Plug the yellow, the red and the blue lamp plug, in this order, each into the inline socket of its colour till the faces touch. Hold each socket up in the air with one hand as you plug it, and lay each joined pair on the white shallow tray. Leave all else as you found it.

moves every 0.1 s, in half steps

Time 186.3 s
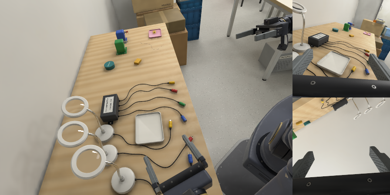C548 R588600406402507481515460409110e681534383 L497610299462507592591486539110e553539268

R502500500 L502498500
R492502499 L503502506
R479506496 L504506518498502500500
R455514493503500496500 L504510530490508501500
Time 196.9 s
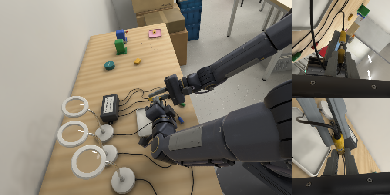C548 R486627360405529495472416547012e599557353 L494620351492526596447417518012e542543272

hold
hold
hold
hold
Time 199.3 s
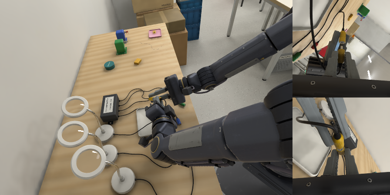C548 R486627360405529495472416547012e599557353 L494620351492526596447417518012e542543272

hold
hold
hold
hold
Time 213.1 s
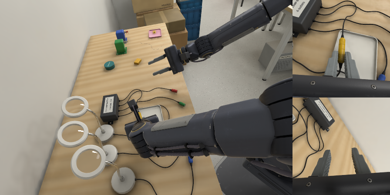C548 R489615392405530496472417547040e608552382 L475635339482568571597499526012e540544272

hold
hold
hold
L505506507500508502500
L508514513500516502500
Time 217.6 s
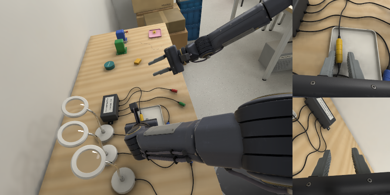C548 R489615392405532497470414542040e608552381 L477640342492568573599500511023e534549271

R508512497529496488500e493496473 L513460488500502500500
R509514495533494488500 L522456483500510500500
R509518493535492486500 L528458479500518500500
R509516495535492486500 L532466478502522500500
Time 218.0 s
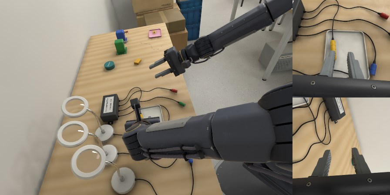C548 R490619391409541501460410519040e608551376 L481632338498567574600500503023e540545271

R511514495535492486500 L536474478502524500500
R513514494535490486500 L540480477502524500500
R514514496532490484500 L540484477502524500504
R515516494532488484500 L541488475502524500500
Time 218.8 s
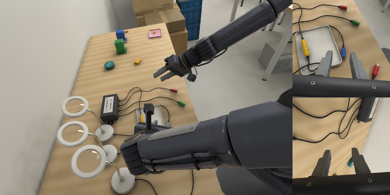C548 R496626389420558511442425468040e610551383 L497627328524565572595499469033e545542271

R520512498528484482500 L543498477502524500503
R521512489528484482500 L543500475502524500500
R521512491530484480500 L543500475502524500503
R521510491528482480500 L541502475500524500500
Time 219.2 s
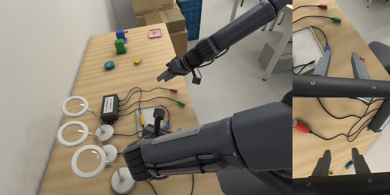C548 R499629387426566515438443447040e611553389 L506627323536564568588500453039e546542270

R521510493528482480500 L541504477500524498500
R524510495528480480500 L543508477502524498500
R523510491526480481500 L542512479502524500500
R523510493524480479500 L536518483502520500500
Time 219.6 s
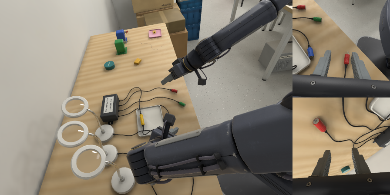C548 R504631386434573518440464428040e612553390 L514630318548563561579500438039e546542270

R523508491524480479500 L531522488500516500503
R525506493524480479500 L521520493e491510489
R527506493524480479500 L512514499500504500500
R525506493522478479500 L506508499
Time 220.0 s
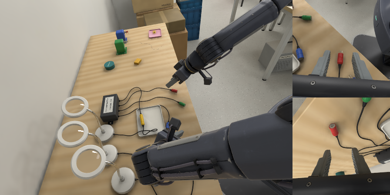C548 R509633384443579523448487415040e611554390 L518634317552563558575500434042e544543268

R523506493520480481500
R520504496514484486500
R513500494509490491500
R508498499503496496500
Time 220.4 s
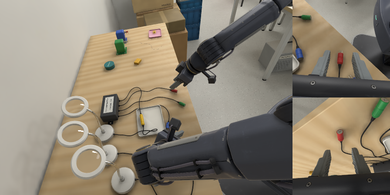C548 R512634384448582525457499410040e611554390 L518634317552563558575500434042e544544268

R504498498502498498500
hold
hold
R498512502500502500494 L504508503500500500492
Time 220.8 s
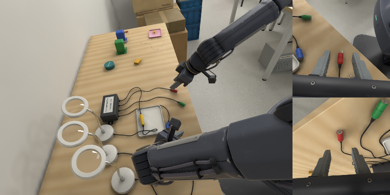C548 R512634383448582525457500410040e611554390 L518634317551563558575500434042e544544268

R495524505500500500486 L509520507500500500484
R495536505 L509532509
R497538504 L509536507
R498534500 L507530505
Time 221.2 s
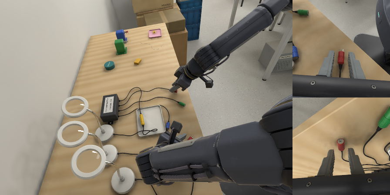C548 R510642384448582525457500410026e608557390 L519641319552563558575500434026e540546267

R500520500 L504518502
R502508500 L502508500
hold
R502498500
R502498500500500500474 L502498500500500500474
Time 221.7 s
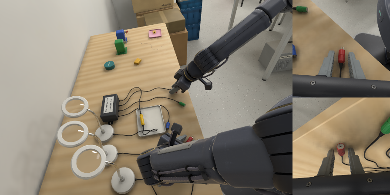C548 R510644384448582525457500410026e607558390 L519643319552563558575500434026e538547267

hold
hold
hold
hold
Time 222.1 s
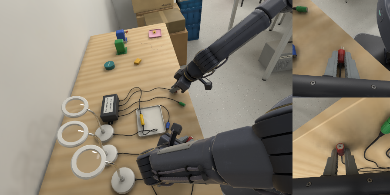C548 R510644384448582525457500410012e607558390 L519643319552563558575500434012e538548267

hold
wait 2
R502486500 L502486502500500504500
R502476498498502502500 L500474502501500506500
R503466494494512503500 L500470502506500515500
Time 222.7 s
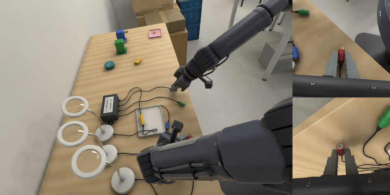C548 R510641384448582525456499410012e608557390 L519640319550564558575503434012e541546268

R501466490492520501500 L496476502509502527500
R498468486490526501500 L494480503510502535500
R500476484488528501500 L492482503510502535500
R500480482488528501500 L491484505512502535500
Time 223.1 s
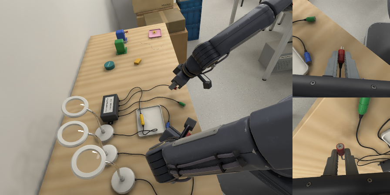C548 R510635381453584527440492420012e607556387 L517636320534570563570526434012e550539271

R498482480488528501500 L491484505512502535500
R497486478488530501500 L491482507511502537500
R497490476488530501500 L491482507510502535500
R497490476488528501500 L491482507510502535500
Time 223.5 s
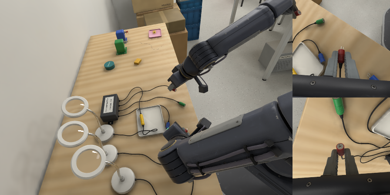C548 R509632376458586529424485437012e604556382 L515633322517571568559548435012e559535275

R497492476488528501500 L489484507512502535500
R497494474486528502500 L487484508512502535500
R497496474486528502500 L487484508512502535500
R497496474488530501500 L487484510511502537500
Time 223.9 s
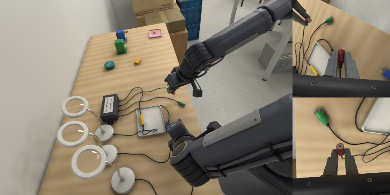C548 R508631371464589529413479456012e601558378 L511629323499567574543567440012e564532278

R497498474488530501500 L485486512511502537500
R497498472488530501500 L485486512513502537500
R497498472486530502500 L485486512513502537500
R497498472488528501500 L485488512511502537500
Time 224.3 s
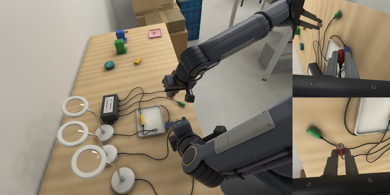C548 R506631365470591528406475478012e598561373 L508627326483559579522581445012e567531280

R497498474488528501500 L486488514510502535500
R497498474488528501500 L487488512512502535500
R497498472486530502500 L485488512513502537500
R497498472486530502500 L488488514513502537500
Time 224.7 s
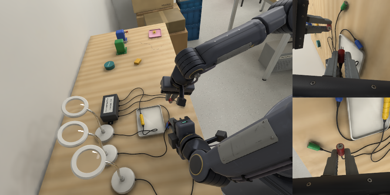C548 R505631360475593526404474501012e595564369 L504625329471546584500588452012e565532279

R497496472486530502500 L488488516511502537500
R497496472488528501500 L490490515511502537500
R497496472488528501500 L490490515513502537500
R496496470488528501500 L492492517512502535500
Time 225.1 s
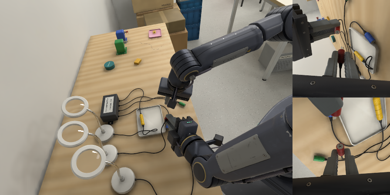C548 R504631354479595522406474524012e592567365 L501623332462530588476588460012e559535275

R496492470490524501500 L494494517510502531500
R497492472494516501500 L498496518507502523500
R497492478496508500500 L500500518504500516500
R499494488 L503502512
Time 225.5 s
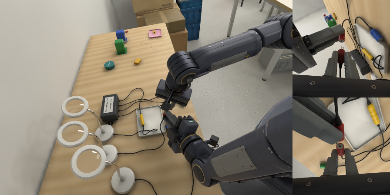C548 R503630348481596520409475534012e589570360 L500623336459520589462585463012e552538272

R502496496
hold
hold
L504498503500500498500
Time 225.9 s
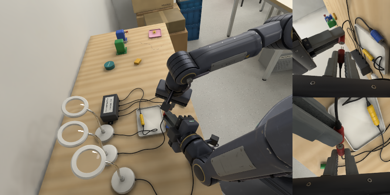C548 R503630348481596520409475534012e589571360 L501623336459520589463585463012e551539271

L505500507500500496500
L505500507
L505500505e495504491
R502498500 L505500505e495506491
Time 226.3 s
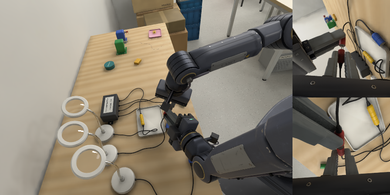C548 R503629348481596520409475534012e589570360 L501624338459521589464586463012e551539271

R502498498 L505502505
R502496496 L505502507500502500500
R501496494498500502500 L507502509
hold
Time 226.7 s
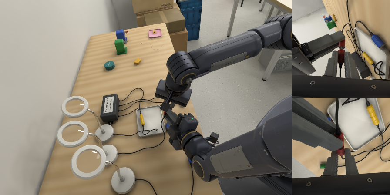C548 R503630348481596520410475535012e589571360 L501624338459521589464586463012e550539270

hold
R501494494 L505498505
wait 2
R503494490 L507500509
R502492486496498500500 L510502515500504498500
R500492484 L510504517
